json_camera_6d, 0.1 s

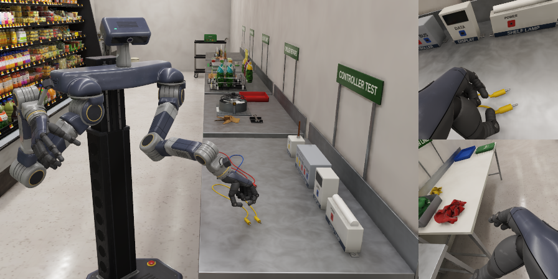R -409 33 1181, 77 62 16, -13 39 -91, 96, tips 15 -12 123, 21 106 124, 4 106 125, -13 107 122, -28 104 102. L 127 239 1435, 13 99 -4, -92 10 -37, 9, tips 18 -30 106, 18 -65 108, 6 -43 74, -10 -40 66, -22 -39 60. Base. Camera 706, 1 -95 -30
{"right": {"position": [-0.409, 0.033, 1.181], "rotation": [0.623, -0.681, -0.384, -0.130, 0.395, -0.910], "gripper": 0.096, "thumb": [0.015, -0.012, 0.123], "index": [0.021, 0.106, 0.124], "middle": [0.004, 0.106, 0.125], "ring": [-0.013, 0.107, 0.122], "little": [-0.028, 0.104, 0.102]}, "left": {"position": [0.127, 0.239, 1.435], "rotation": [0.363, -0.081, -0.928, -0.923, 0.105, -0.370], "gripper": 0.009, "thumb": [0.018, -0.030, 0.106], "index": [0.018, -0.065, 0.108], "middle": [0.006, -0.043, 0.074], "ring": [-0.010, -0.040, 0.066], "little": [-0.022, -0.039, 0.060]}, "base": [0.000, 0.000, 0.000]}

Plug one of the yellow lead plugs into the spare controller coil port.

{"right": {"position": [-0.409, 0.033, 1.181], "rotation": [0.623, -0.682, -0.383, -0.130, 0.393, -0.910], "gripper": 0.096, "thumb": [0.015, -0.012, 0.123], "index": [0.021, 0.106, 0.124], "middle": [0.004, 0.106, 0.125], "ring": [-0.013, 0.107, 0.122], "little": [-0.028, 0.104, 0.102]}, "left": {"position": [0.127, 0.245, 1.435], "rotation": [0.359, -0.080, -0.930, -0.925, 0.104, -0.366], "gripper": 0.010, "thumb": [0.018, -0.029, 0.106], "index": [0.018, -0.065, 0.108], "middle": [0.006, -0.044, 0.074], "ring": [-0.010, -0.040, 0.066], "little": [-0.021, -0.039, 0.060]}, "base": [0.000, 0.000, 0.000]}
